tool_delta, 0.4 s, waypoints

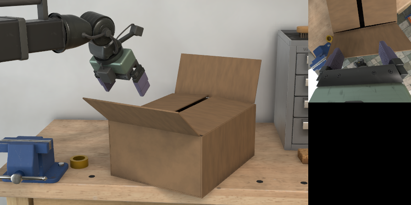R -75 266 1175, 31 82 48, 84 0 -54, 94. Camera 569, -1 26 97, 100 2 0

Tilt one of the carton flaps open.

R473500538500502500500
